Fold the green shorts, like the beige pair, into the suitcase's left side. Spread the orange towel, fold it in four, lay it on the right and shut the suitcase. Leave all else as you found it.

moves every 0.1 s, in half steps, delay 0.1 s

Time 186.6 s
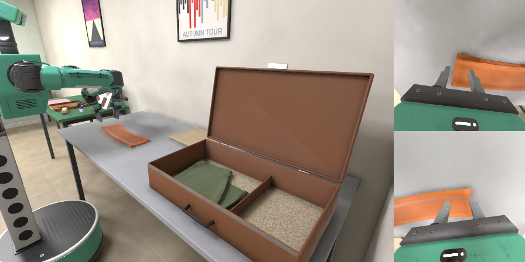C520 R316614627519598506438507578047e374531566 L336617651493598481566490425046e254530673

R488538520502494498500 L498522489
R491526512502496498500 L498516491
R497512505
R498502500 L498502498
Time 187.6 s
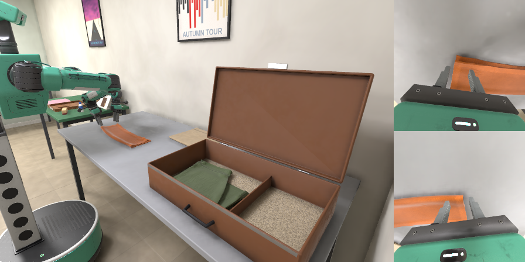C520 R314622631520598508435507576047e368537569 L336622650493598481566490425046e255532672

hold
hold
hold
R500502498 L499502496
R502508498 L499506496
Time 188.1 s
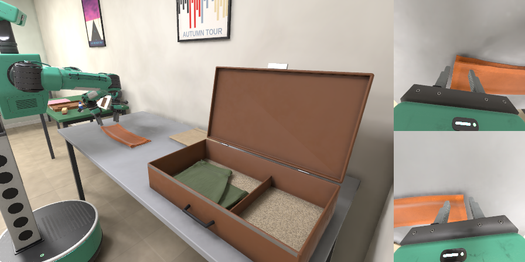C520 R314622631520598508435507576047e368537569 L336622650493598481566490425046e255532672

R507514497 L499512494
R509516498 L499516494
R509518498 L500520492
R508520500 L500520492
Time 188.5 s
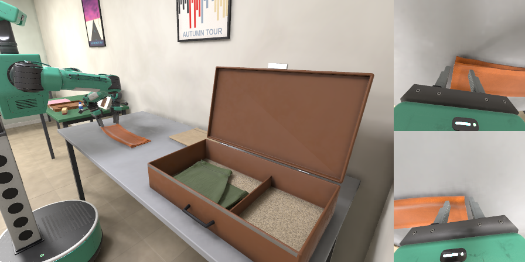C520 R316626631520598508435507576047e368539569 L335626649493598481566490425046e255534672

R508520500 L500520492
R509518498 L499516494
R507512497 L499512496
R504508499 L499508496
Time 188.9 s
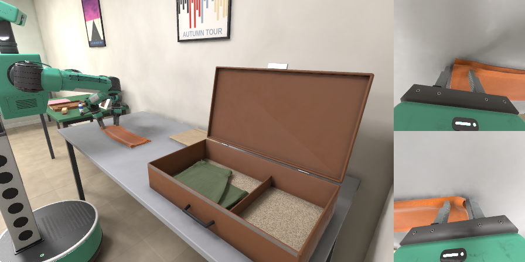C520 R318630631520598508435507576047e368541568 L335630648493598481566490425046e256537671

hold
R502504498500500500493 L501502496500500500495
R503504497
R503504497500500500494 L501502496500500500494
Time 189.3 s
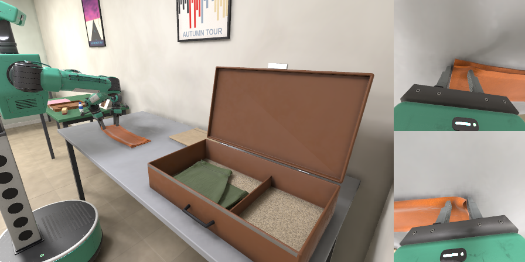C520 R318630631520598507435508576041e368541568 L335630648493598480566490425041e256537671

R503504495 L503502495498500500500
R503506495500500500495 L503502495498500500494
R506506493 L502502492
R505504495500500500494 L501502494500500500495
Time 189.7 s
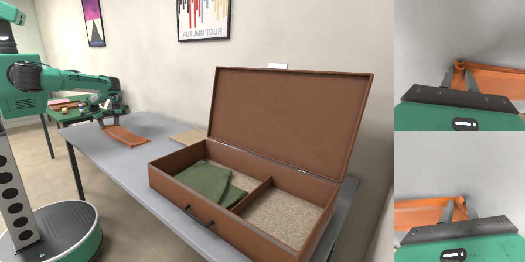C520 R318630631521598506435509576030e368541568 L336630647494598479566488425030e256537671

R506504493 L501502494
R503506495500500500495 L501502494500500500494
R504504493 L504502493
R504506493500500500494 L502502492500498500495
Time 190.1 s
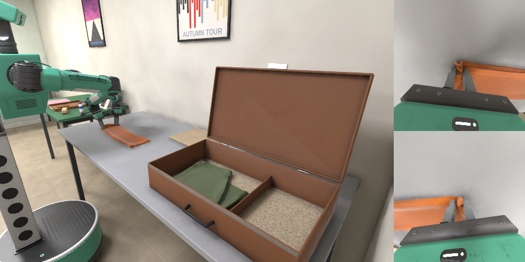C520 R319630630521598506436509576020e369541568 L337630647494598479566488425019e257538671

R506506493498500500500 L502502492498498500500
R504506493498500500493 L501502494498500500493
R504504493500500498493 L501502494500500500493
R504506493500500500500 L501502494500500500494
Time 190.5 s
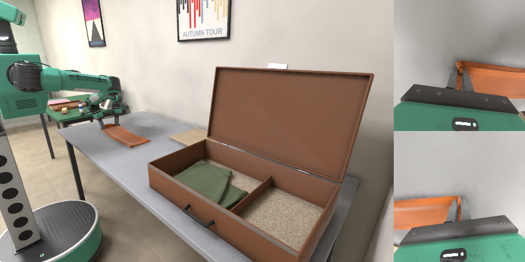C520 R320630629522597505436511576008e369540568 L337630646495597478566487426012e257538671

L501502496500500500494
L499504496500500502495
L498502498500500502495
L498502498500500500495
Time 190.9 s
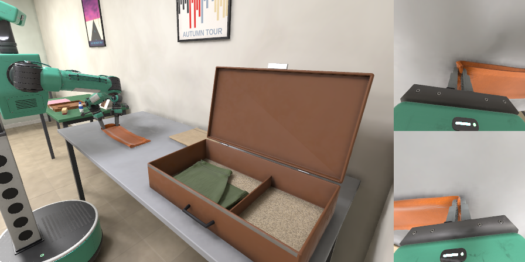C520 R320630629522597505436510576008e369540568 L338630646495597478566486426009e257538671

hold
hold
R504496493 L499496494
R506488489 L502486492502500502500
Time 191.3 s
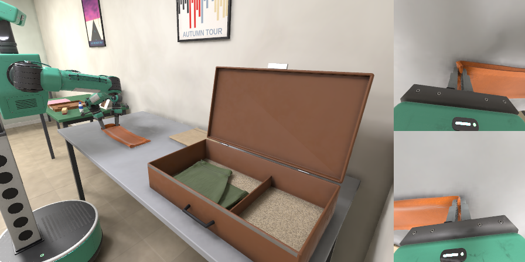C520 R320630629522597505436511576008e369540568 L338630646496597478566486426009e257538671

R511476488 L506474489502498502500
R511464486502498500500 L512464484502498502500
R512456482 L514456483502498502500
R515454479502498502500 L514454481502498502500
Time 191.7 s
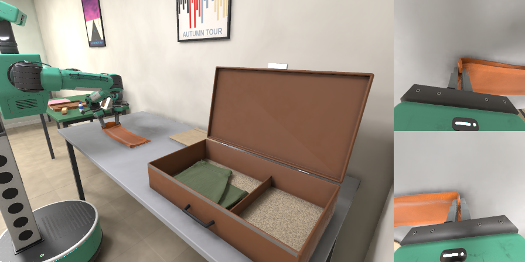C520 R322624627522597506435510575007e373537566 L340624643495598479567488426008e258535671

R517454477502496502500 L515454479503498503500
R517454477502496502500 L517456477503498503500
R518456475503498503500 L519456477503498505500
R520458476503498505500 L519456477505498505500
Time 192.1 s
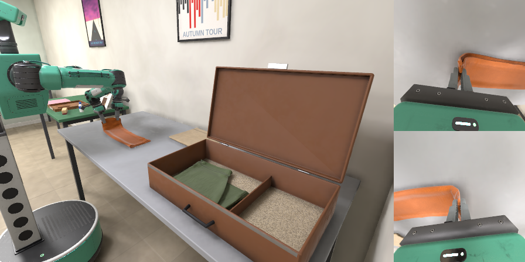C520 R326614622520598508433508574007e379530561 L343615639493598480568490427008e261530670

R520458474503496505500 L518458475505498505500e534470487
R520458474503496503500 L518458473505498505500e534472485
R520460472503496503500 L520460472505498505500
R522462472503498505500 L522460474505498505500
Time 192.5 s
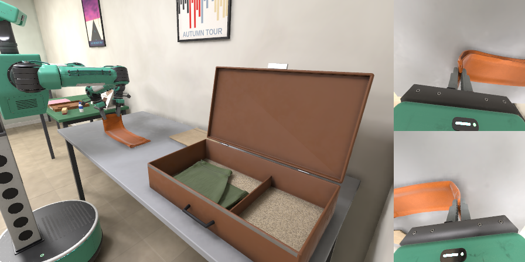C520 R331604616516598512431503572007e388523552 L348604634489598484569496428008e269523667

R520468472501498504500 L518468475503498505500
R517472477502498502500 L517472479503498503500
R512480482502498500500 L512478484503498503500
R509486488502498500500 L507484487
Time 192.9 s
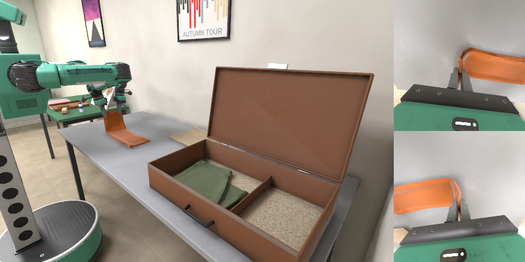C520 R334599612514598513430501571007e392520547 L352599630487598486570499429008e273520665

R504492493 L504492493502498500500
hold
L498498500
hold
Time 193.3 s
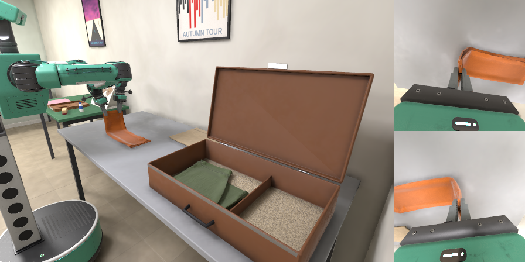C520 R335598611514598514429500571007e394519544 L353598628487598487571500429008e275519663

hold
L498498498
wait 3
B500497500
R498498500 B500488500
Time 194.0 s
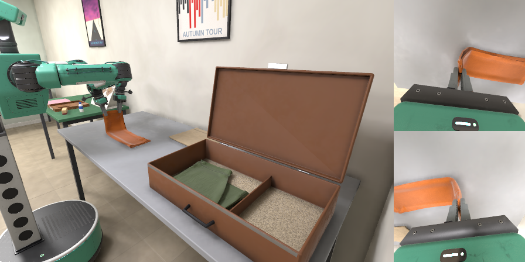C520 R335598611514598514429500571007e394519544 L353598628487598486571500429008e275519663

B500474500
B500461500
B500450500
B500443500
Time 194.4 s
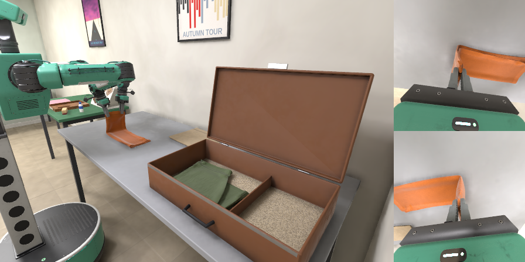C520 R346598600514598513429500571007e405519533 L363598617487598486571500429008e286519652

B500438500
B500437500
B500440500
B500446500
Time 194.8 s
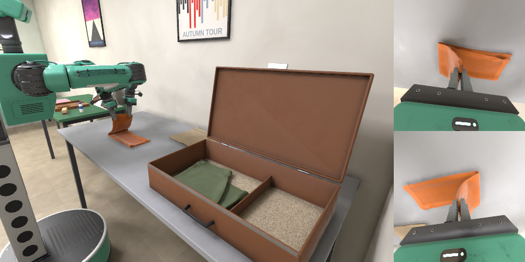C520 R365598581514598514429500571007e423519514 L382598598486598487571500429008e304519634

B500453500
B500464500
B500477500
B500490500
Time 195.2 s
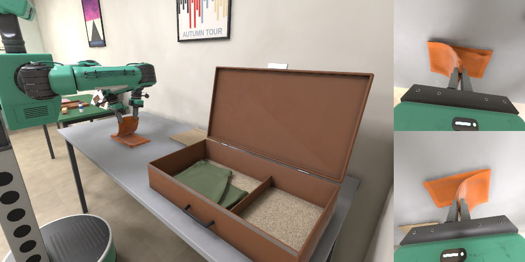C520 R377598569514598514429500571007e434519503 L394598586486598487571501429008e316519622

hold
hold
hold
hold
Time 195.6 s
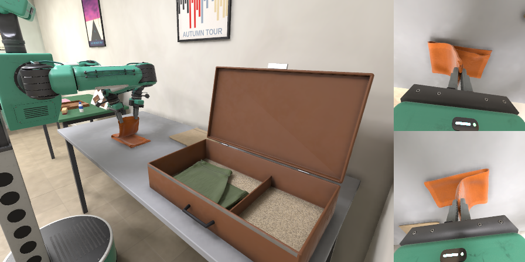C520 R376598570514598514429500571007e435519503 L393598587487598486571500429008e316519622

hold
hold
hold
hold
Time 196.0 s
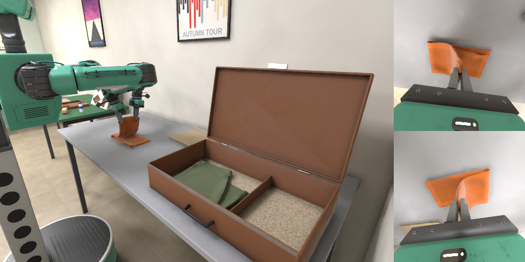C520 R377598569514598514429500571007e435519503 L394598587487598487571500429008e316519622

hold
R503502495502500502500 L501502494502500502500
R506504489505500505500 L506504489505500505500
R510510484507498508500 L510510484509500508500
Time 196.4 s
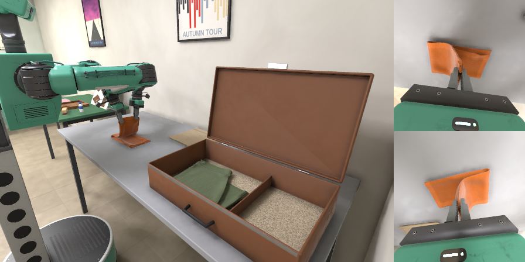C520 R377598569512598515429498571007e436520500 L394599586485598488571502429008e318519621

R514514481509498508500 L514512481510502508500
R517518479510498510500 L514518481512502511500
R517520477512498513500 L517520479512502511500
R517522477514498513500 L515522477512502511500
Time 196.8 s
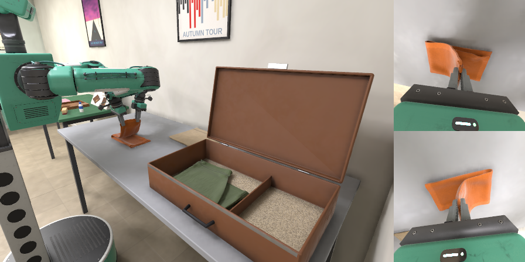C520 R381602564505597522429488569007e442524490 L398602582478597495569513429008e327520614

R515522477514498511500 L515522479512502511500
R515524479512498511500 L514524481514502511500
R515526479512500513500 L514524481514502511500
R514526481510500512500 L514526481512500511500
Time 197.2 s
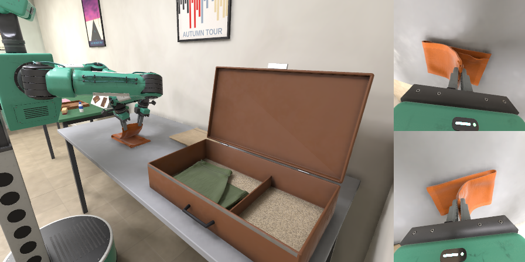C520 R385608560496595531430475567007e446530477 L402608578469595505567525430008e336523605

R515528479510498510500 L514528481510500510500
R514530481510496508500 L512530482510500510500
R514532481510498508500 L512532482510500508500
R512534480510498508500 L512534482510500508500
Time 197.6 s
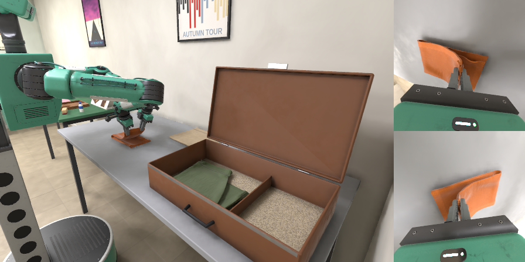C520 R388614556489592537431466564007e448534468 L405614574463592510565534432008e342527597

R512534482510498508500 L512534484510502508500
R511532486509498508500 L510530484510502508500
R509528488507498508500 L507526487509500506500
R504520491505498505500 L504520491507500504500
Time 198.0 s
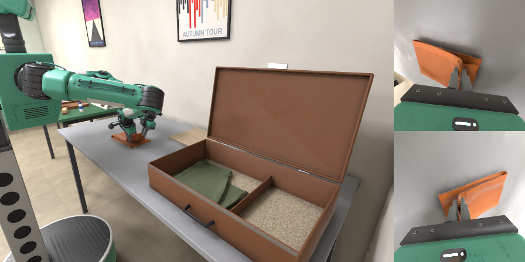C520 R391622552483588543432457560007e448540457 L408622570457588517562543434008e350535584

R502514492503500503500 L501514496505500503500
R501506496502500500500 L498506498
L498500500
L498496500500500500500
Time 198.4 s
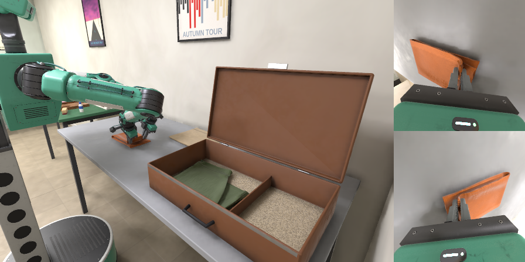C520 R392624551481587545433455559007e448541455 L409624570455587519561545435008e351537581

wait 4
R496498501
hold
hold
hold
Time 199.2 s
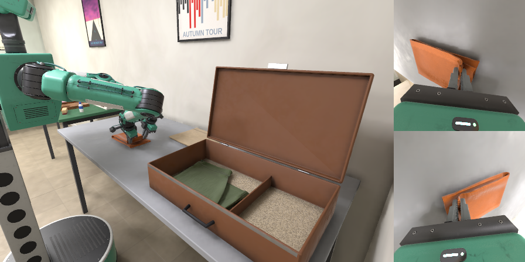C520 R392624552481587545433455559007e448541455 L409624569455587519561545435008e351537581

R499496496498500498509 L500498498497500497510
R503494495495500495515 L503498495493500494514
R506494491490502490500e502482519 L506498491490498490500
R509494488486502487506 L506500489488498487507
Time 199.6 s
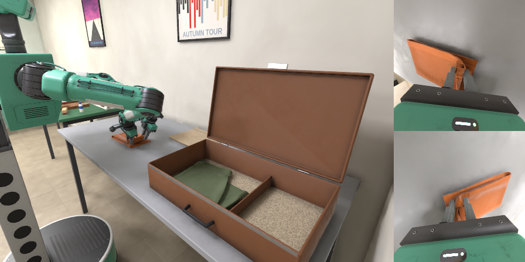C520 R393623551484589543432459560022e448540455 L410624569458589516562541434022e351537581

R511494486485502485500 L509500488487498485500
R513494486485502485500 L512500484485498485500
R516494481483502482500 L516498481483498484500
R519492479479502481500 L517496477479498481500
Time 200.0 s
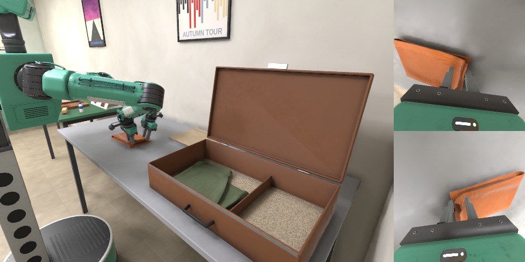C520 R396623548494594533429473565028e449536460 L413624566468594506567527431029e348536586

R517490479479502481500 L517494479480496479500
R514486484481504482507 L514488484482496480506
R504476493487502485500 L505476497486498487500
R494462501491502492506 L498460510491500492505
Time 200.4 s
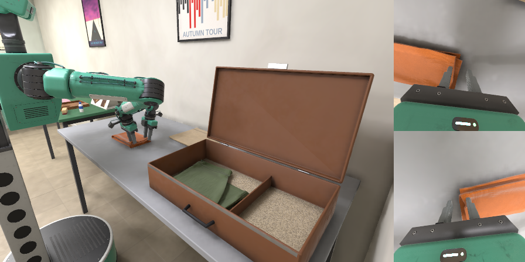C520 R399619544509598519428493569035e448531467 L416622562482598492571507430035e343536594

R486444507495502495500 L493442523493502494500
R481432512495502495504 L489428532495502495504
R478434516495502495500e494458536 L484424537495500495500
R478442518495502497500 L480428539495500497503
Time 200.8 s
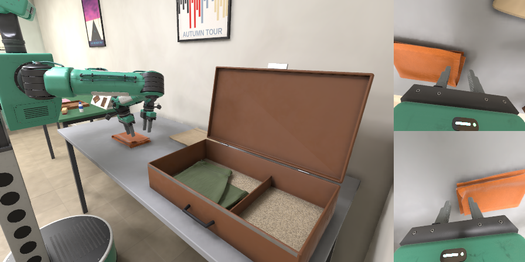C520 R396607546512598515429498570043e448523473 L415608568486598488571501430044e337528603

R478454518497502497500 L477438542498502498500
R480464518496502499504 L472444545500504498500
R480472516 L465448550500504498500
R480472518498500500500 L459450557500504498505
